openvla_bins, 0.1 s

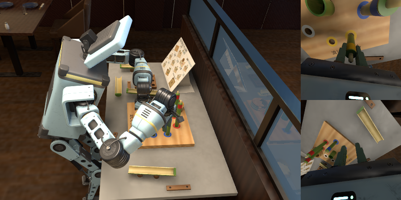R 78 131 1211, 7 67 74, -53 65 -54, 26. L -53 91 1535, -6 76 64, -42 56 -71, 25. Base. Camera 1193, 5 -77 -64

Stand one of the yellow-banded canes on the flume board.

128 128 128 128 128 128 60 128 132 132 128 128 128 1 128 128 128
